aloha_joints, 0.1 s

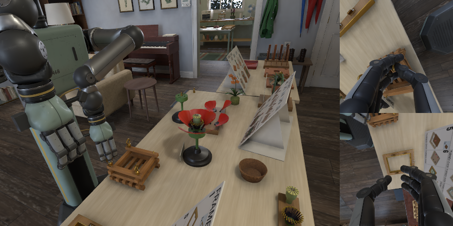R joints 138 48 -134 97 -81 28 136, 526 -372 321, 0 0 -100, 99 -12 0, 20, tips 0 -20 145, 23 18 147, 0 18 146, -23 18 147. L joints 96 -11 -107 92 -67 -6 158, 430 -169 114, 16 -12 -98, -80 56 -20, 0, tips 0 2 143, 23 7 143, 0 -7 148, -23 6 143. Torso joints 744. Base. Camera 919 -588 607, -39 79 -48, 91 41 -7
[1.672, -0.195, -1.860, 1.602, -1.176, -0.102, 2.752, 0.00, 0.000, 0.002, 0.143, 0.023, 0.007, 0.143, 0.000, -0.007, 0.148, -0.023, 0.006, 0.143, 2.405, 0.841, -2.340, 1.701, -1.416, 0.497, 2.377, 0.16, 0.000, -0.020, 0.145, 0.023, 0.018, 0.147, 0.000, 0.018, 0.146, -0.023, 0.018, 0.147, 0.744, 0.000, 0.000, 0.000]

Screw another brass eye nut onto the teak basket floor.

[1.673, -0.195, -1.859, 1.603, -1.177, -0.101, 2.752, 0.00, 0.000, -0.007, 0.138, 0.023, 0.006, 0.143, 0.000, 0.005, 0.143, -0.023, 0.005, 0.143, 2.406, 0.841, -2.340, 1.702, -1.416, 0.497, 2.378, 0.16, 0.000, -0.019, 0.145, 0.023, 0.018, 0.147, 0.000, 0.018, 0.146, -0.023, 0.018, 0.146, 0.744, 0.000, 0.000, 0.000]
